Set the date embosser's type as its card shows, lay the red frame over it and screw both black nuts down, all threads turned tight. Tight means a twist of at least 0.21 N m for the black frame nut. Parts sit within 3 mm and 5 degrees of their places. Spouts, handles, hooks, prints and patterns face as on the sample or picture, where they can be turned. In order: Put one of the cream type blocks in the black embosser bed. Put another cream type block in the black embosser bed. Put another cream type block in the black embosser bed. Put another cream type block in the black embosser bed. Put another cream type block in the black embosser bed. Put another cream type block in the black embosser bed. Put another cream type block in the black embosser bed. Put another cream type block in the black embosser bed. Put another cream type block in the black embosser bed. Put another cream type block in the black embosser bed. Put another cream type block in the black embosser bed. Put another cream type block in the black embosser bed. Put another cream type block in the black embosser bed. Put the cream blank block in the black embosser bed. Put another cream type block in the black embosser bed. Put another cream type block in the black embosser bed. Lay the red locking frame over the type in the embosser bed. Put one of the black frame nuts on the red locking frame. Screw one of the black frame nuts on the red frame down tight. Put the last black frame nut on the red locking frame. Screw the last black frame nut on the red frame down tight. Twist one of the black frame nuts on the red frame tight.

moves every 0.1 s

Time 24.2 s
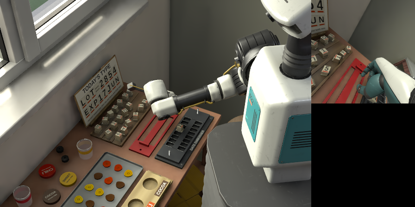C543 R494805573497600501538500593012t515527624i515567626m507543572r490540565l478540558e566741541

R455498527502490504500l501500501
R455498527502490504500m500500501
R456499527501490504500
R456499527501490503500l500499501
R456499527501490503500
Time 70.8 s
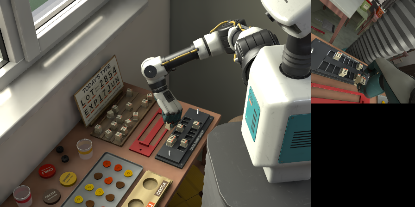C543 R505801552490599489577501436007t515530624i516560625m506545563r490543556l478542551e557713563

R518511493497475497500
R510517496499486498500
R503515497500494499500
R501510498
hold
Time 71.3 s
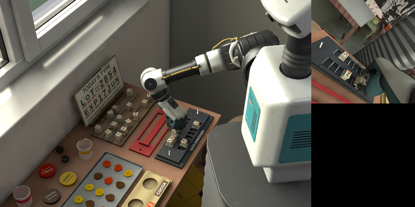C543 R509808550494599485588498452007t515530624i516560625m506545563r490543556l478542551e559726556

R500501499
hold
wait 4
R500498501
hold
R499499500
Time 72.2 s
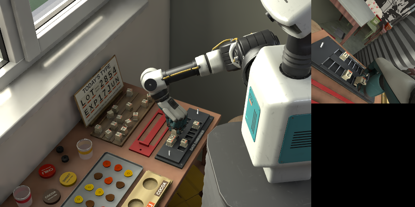C543 R509808551494599486588498452007t515530624i516560625m506545563r490543556l478542551e559727555

hold
hold
hold
R501500499
R501501499
R501503499
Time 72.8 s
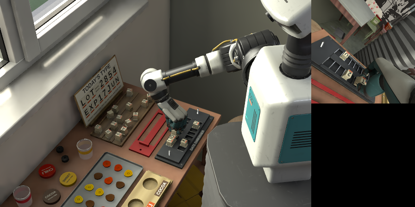C543 R509809551494599486588498452007t515530624i516560625m506545563r490543556l478542551e559727555

R500505499
R500506499
R500506499
R500506499
R500505499
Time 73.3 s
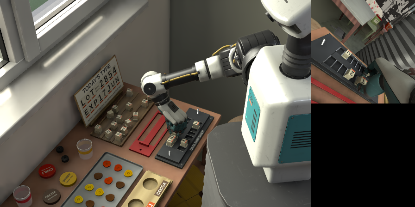C543 R509813551494599485588498452007t515530624i516560625m506545563r490543556l478542551e558731552

R500502499
hold
R500499499
hold
hold
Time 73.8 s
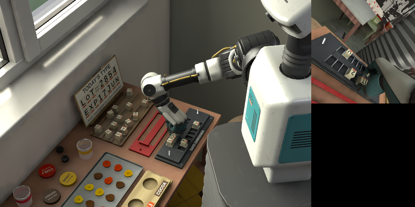C543 R509814551494599486588498452007t515530624i516560625m506545563r490543556l478542551e558732551

Rt501507498i501494498
Rt501500500i500499500
Rt500498500i500502500
Rt500496500i500504500
Rt500496500
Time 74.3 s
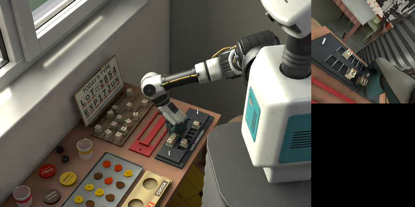C543 R510814551494599486588498452012t515527624i516564625m506545563r490543556l478542551e558732551

Ri499504500m500500501
Rt500499500i499503500m500499505r500499502l500500503
Rm500499504r500498506l501498505
R500496499i500501500m500499507r500499504l501497504
R500491499r500499506l501498504
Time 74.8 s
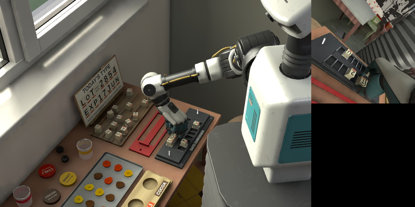C543 R509813551494599486588498452015t515525624i515568626m507543569r490541561l479540556e558732551

R498482499500502500500m500500505r500499505l500500503
R495472498501504500500
R487467496501510499500m500500502l500500502
R477469492501518499500m500500502r500500501
R466479488501526499500
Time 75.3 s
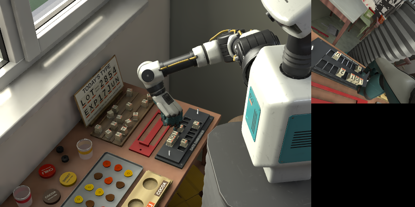C543 R503800549493599489577499436015t515525624i515568626m507543574r490540566l478539559e557720560

R457489486502533498500
R452496485502536498500
R451498484502537498500
R451499484502537498500
R452499485502538497500
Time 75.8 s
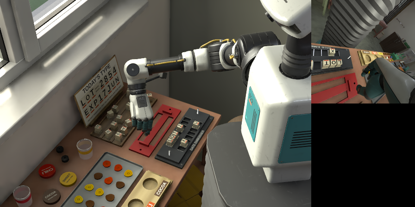C543 R478799542493600497524499403015t515525624i515568626m507543574r490540566l478539559e548727554

R452499485501538497500
R451499485501537497500
R451499486501537498500
R452499486501537498500
R456499487500534498500
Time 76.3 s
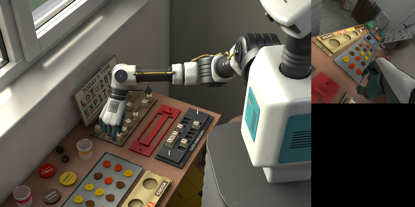C543 R454799535498600500460500408015t515525624i515568626m507543574r490540566l478539559e539736544

R462499488500529498500
R472499492500522499500
R485499495500513500500
R494498498
R499498499501502501500
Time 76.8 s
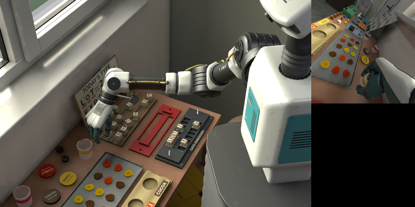C543 R443799532500600500437500423015t515525624i515568626m507543574r490540566l478539559e534740537

hold
hold
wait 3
R501499499
R502499499
hold
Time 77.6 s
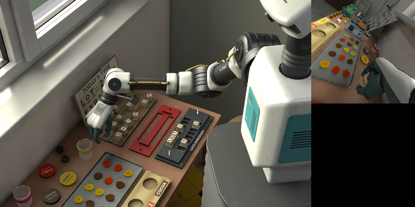C543 R444799532500600500436500423015t515525624i515568626m507543574r490540566l478539559e534740537

hold
hold
B499498497
B494491489
B489483480
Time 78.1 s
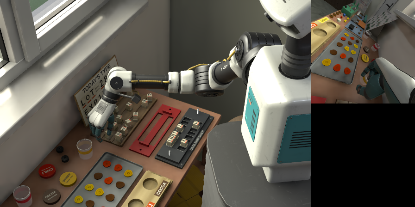C543 R446799536500600501435501424015t515525624i515568626m507543574r490540566l478539559e536740539

B485478473
B485478473
B488482478
B494490489
hold
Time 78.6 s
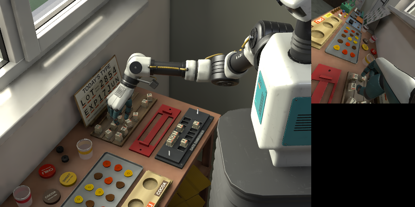C543 R459799555499600500429499429015t515525624i515568626m507543574r490540566l478539559e549740551

hold
hold
hold
hold
hold
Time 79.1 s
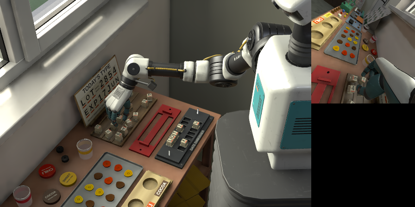C543 R458799554500600500430500429015t515525624i515568626m507543574r490540566l478539559e549740551

hold
hold
hold
hold
R498498499
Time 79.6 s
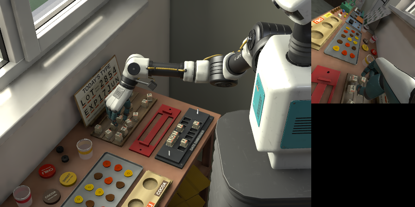C543 R458799554500600500430500429015t515525624i515568626m507543574r490540566l478539559e549740551

R495499500
R487501499
R480506499
R475514498
R477521498
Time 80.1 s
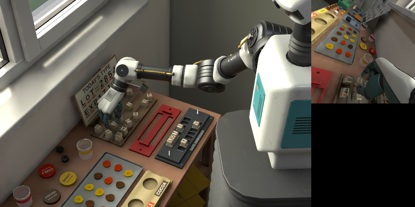C543 R449804554500600500430500429015t515525624i515568626m507543574r490540566l478539559e539740545

R484518498500500500500
R492511498
R498504499
hold
hold
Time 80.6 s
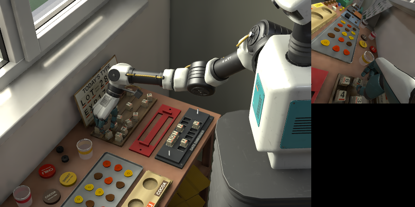C543 R446808554500600500430500429015t515525624i515568626m507543574r490540566l478539559e530739540

hold
R500504499
R501509499500499500500
R501511499
R501508499
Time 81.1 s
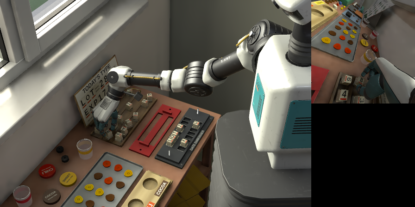C543 R446812554500600500430500428015t515525624i515568626m507543574r490540566l478539559e528738539

R501505499
hold
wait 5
R501497500
hold
hold
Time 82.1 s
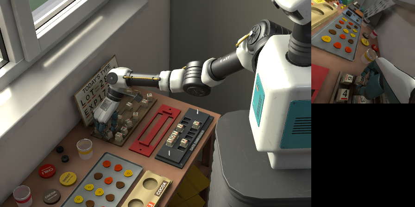C543 R446813554500600500430500428015t515525624i515568626m507543574r490540566l478539559e527738539

hold
Rt500504501i500494500
R502499499
Rt500504500i500494500
Rt500506500i501494500
Rt500506500i500498500
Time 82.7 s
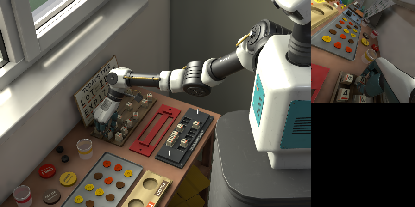C543 R446814554500600500430500428008t515530625i515562626m507543574r490540566l478539559e527738539

R501497499t501505498i501494498m500500499
R501493499t501510496i502489496m500500497r500500497l501500498
R501487499t502514495i503484494
R502476499m500500497r500500497l501500497
R504469498500502500500t501515496i502486495m500500497r500500497
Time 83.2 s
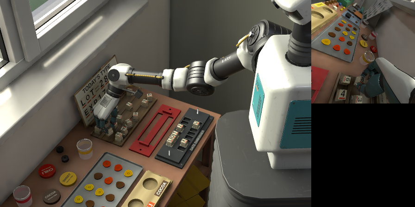C543 R446807554500600500430500429006t515530624i516560625m507543571r490540563l479539557e530739540

R512472498500508500500m500500497l501500498
R522481498500514500500m500500497r500500497l500500498
R534491497500522500500
R542496496499528501500m500500497r500500497l500500498
R548499497499532501500
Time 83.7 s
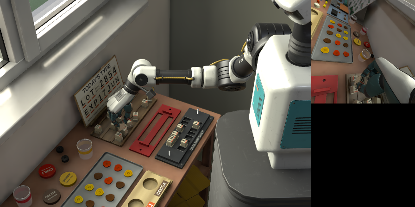C543 R461801553500600500410500456006t515530624i516560625m507544567r490540559l479539554e556743549

R549499498500533501500t502515496m500500497r500501498l500501498
R548498501501533500500
R546498504502532500500
R548499509502530500500m500501498r499501499l500501499
R550500512502528499500
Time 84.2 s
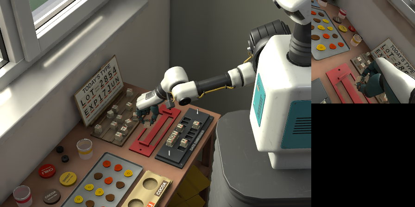C543 R485801555499600502401499510007t515530624i516560625m507544563r490541557l478541552e586738554

R552500515501525499500
R553500516500522500500r500501499l500501499
R552500516500519501500
R550501515500517501500
R541506511499513501500
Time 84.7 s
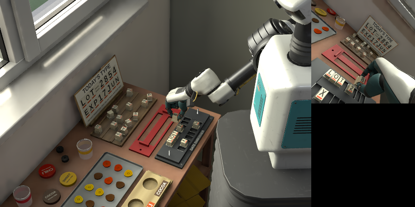C543 R512801563499600503410498543007t515530624i516560625m507545563r490542556l478542551e602716566

R526514507499508501500
R512516503
R504513500500502500500
R500507499
R499503499
